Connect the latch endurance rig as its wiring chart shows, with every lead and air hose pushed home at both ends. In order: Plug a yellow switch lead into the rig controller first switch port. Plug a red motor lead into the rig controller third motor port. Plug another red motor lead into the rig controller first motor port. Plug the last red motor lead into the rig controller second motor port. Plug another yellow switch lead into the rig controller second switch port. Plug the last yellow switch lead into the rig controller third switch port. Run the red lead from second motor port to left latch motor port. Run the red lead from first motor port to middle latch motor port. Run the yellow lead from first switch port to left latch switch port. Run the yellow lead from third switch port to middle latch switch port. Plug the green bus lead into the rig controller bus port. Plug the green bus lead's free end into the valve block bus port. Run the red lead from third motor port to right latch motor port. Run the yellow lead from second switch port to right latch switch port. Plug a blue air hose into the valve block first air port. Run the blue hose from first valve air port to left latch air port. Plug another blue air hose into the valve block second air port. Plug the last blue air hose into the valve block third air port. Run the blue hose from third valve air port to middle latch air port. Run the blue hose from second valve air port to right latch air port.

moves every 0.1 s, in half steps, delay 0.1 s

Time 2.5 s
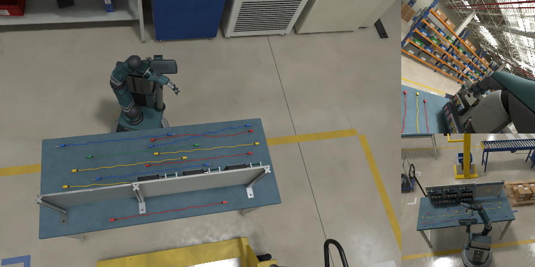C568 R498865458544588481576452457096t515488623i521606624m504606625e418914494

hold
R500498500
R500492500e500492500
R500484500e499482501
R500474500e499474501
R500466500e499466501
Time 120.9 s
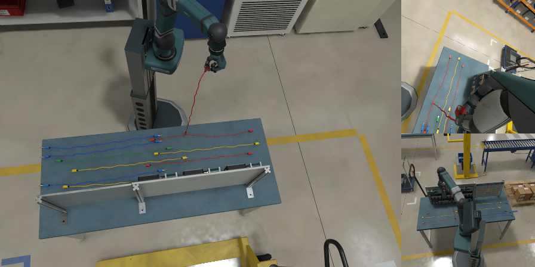C568 R544793448452587511580548464001t516535624i516557625m507545563e494762519

R548502478506568489500
R546502479506568489500
R545502481506570489500
R543500482505570487500
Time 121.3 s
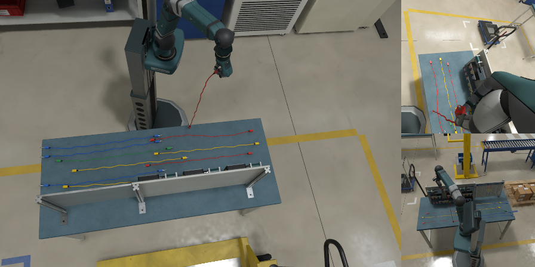C568 R555794445470589535556546431001t516535624i516557625m507545563e500763512

R545500481505568487500
R545502481506568489500
R545502483506568489500
R545502483506566489500
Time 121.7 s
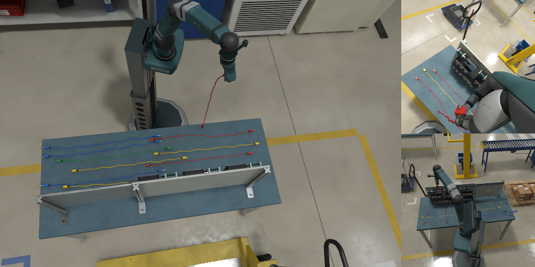C568 R565794441499588547520546414001t516535624i516557625m507545563e504765507

R543502485508566488500
R544502486508566488500
R544504486508566488500
R544502486508564488500
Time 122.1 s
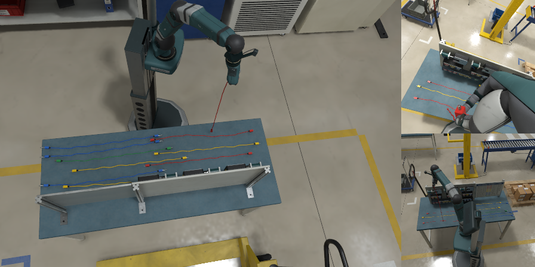C568 R576794438529584545482551416001t516535624i516557625m507545563e508767504

R544502486509564489500
R546502488509564489500t504531485i507468482
R547504489508564488500
R547504489508562488500
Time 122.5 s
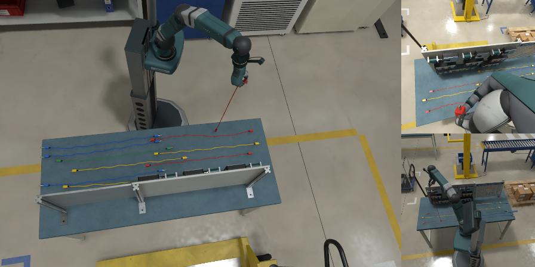C568 R586795434554578530451559436001t516535624i516557625m507545563e512769501

R546502491510562488500
R547502489510562488500
R550504489510562488500
R551502491510562488500
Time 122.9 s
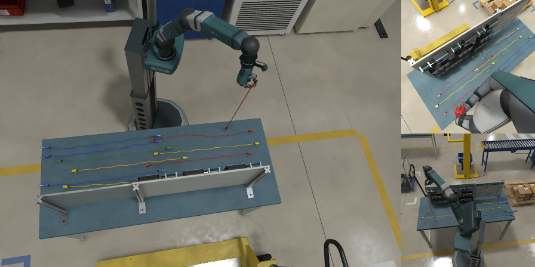C568 R597795431569572506434567467001t516535623i516557625m507545563e518772499

R550504492512562489500
R546510491512564489500
R537518490510562488500
R507536490507546490500
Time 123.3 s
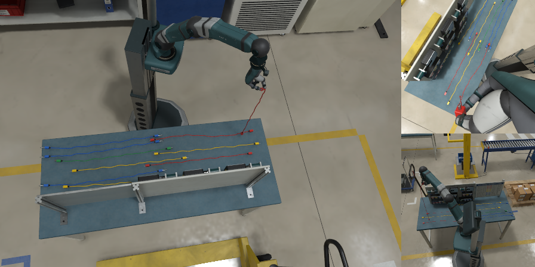C568 R607796428572567479433574504001t516535623i516557625m507545563e527778494

R475552496504528496500
R453558499501514499500
R448560499500508500500
R449562498501508501500
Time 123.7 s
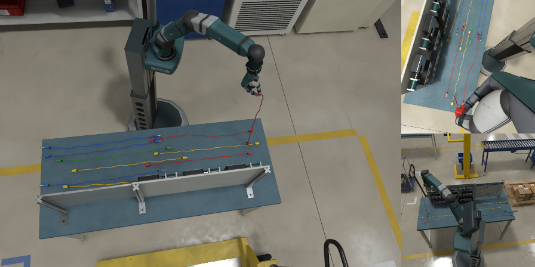C568 R602807426569565467437576519001t516535623i516557625m507545563e522774498

R451560497501508501500
R451558497501506501500
R452552498501506501500
R472530499
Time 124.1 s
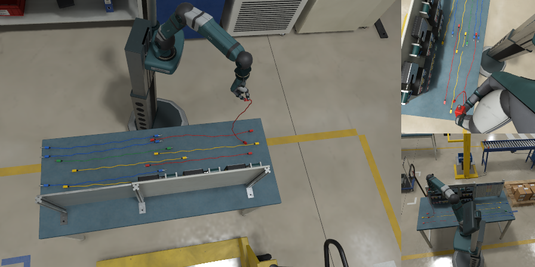C568 R592820426566565464438575522001t516535623i516557625m507545563e513768503

R490512498
hold
hold
hold
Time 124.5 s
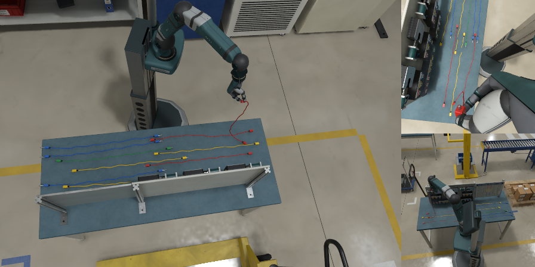C568 R589823425566566463438575523001t516535623i516557625m507545563e511767504

hold
hold
hold
hold
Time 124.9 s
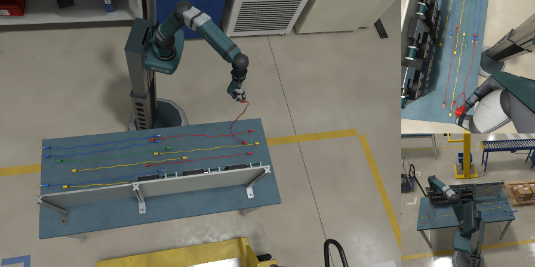C568 R589823425566566463438575523001t516535623i516557625m507545563e511767504

hold
hold
hold
hold
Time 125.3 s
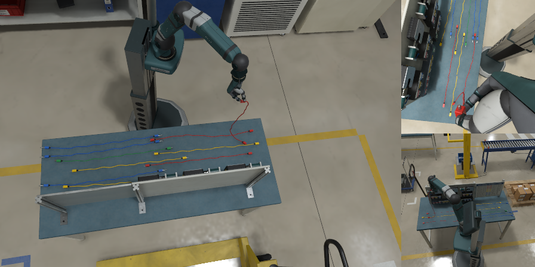C568 R589823425566566463438575523001t516535623i516557625m507545563e511767504

hold
hold
hold
hold
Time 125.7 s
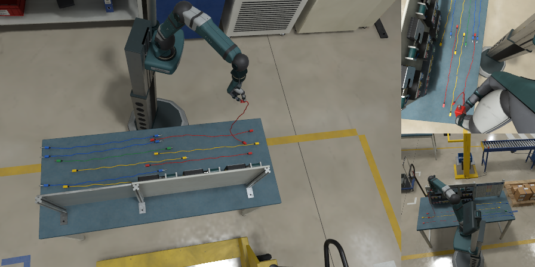C568 R589823425566566463438575523001t516535623i516557625m507545563e511767504

hold
hold
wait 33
R464508506500504500500
R427516510500506500500
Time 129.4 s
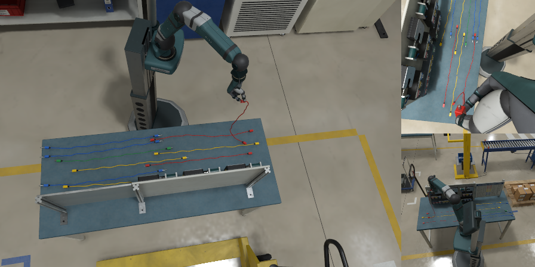C568 R589823425566566463438575523001t516535623i516557625m507545563e511767504

R400522516499508501500
R390524517500510503500
R389528515500510503500
R390528514500512503500
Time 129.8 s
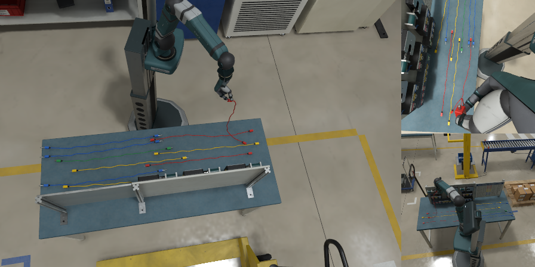C568 R571827428563566459439575526001t516535623i516557625m507545563e500763513

R389528515501514501500
R385526516503516503500
R385526514503516503500
R386528512500518503500
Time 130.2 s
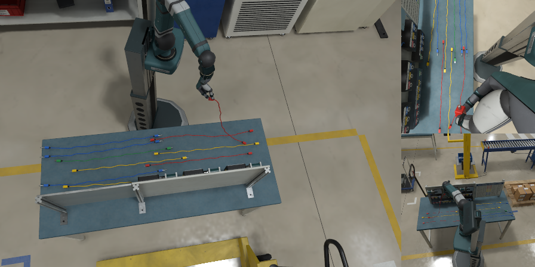C568 R548833432558566453441574532001t516535623i516557625m507545563e490761525

R388534508500518503500
R388538502501518504500
R390544495501516504500
R391550488501514504500
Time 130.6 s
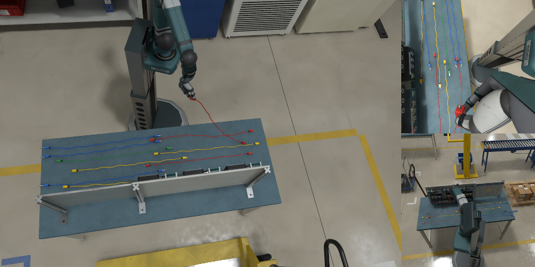C568 R525840434551567446444573539001t516535623i516557625m507545563e486762534

R392554486500512506500
R392556486500512506500
R392556486500512506500
R390554484501514504500
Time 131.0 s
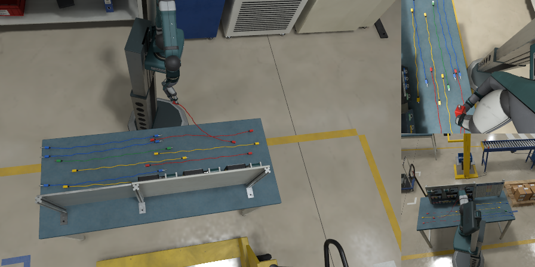C568 R503851432544569442446572544001t516535623i516557625m507545563e488761534

R390556484501512504500
R393558484500512506500
R397562483500510506500
R399568482501508504500
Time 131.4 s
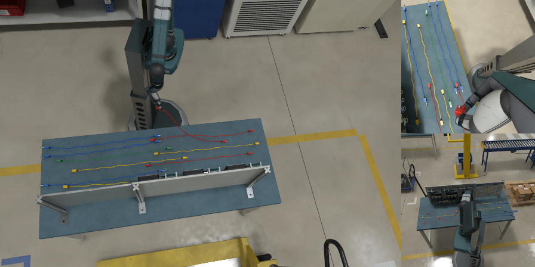C568 R482863429537570439447570549001t516535623i516557625m507545563e488761525

R407578479501504504500
R418586475501502504500
R426592476501498504500
R432596476503498503500
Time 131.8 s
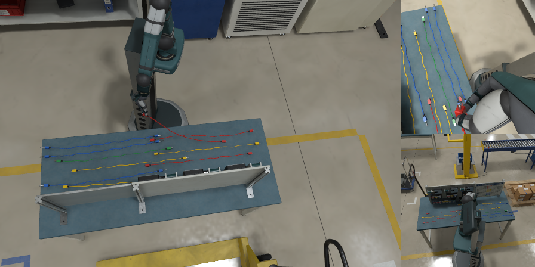C568 R465879425533572439447568551001t516535623i516557625m507545563e483764508

R436598475503496503500
R437598473503496503500
R440600476501496501500
R443602476501496501500
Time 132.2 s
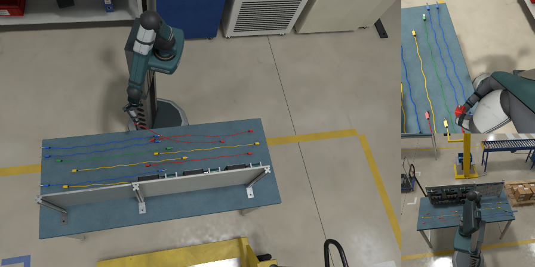C568 R452900420534574442444566551001t516535623i516557625m507545563e473772488

R447604478501496501500
R451606480501496501500
R454608480501496501500
R456608478501496501500
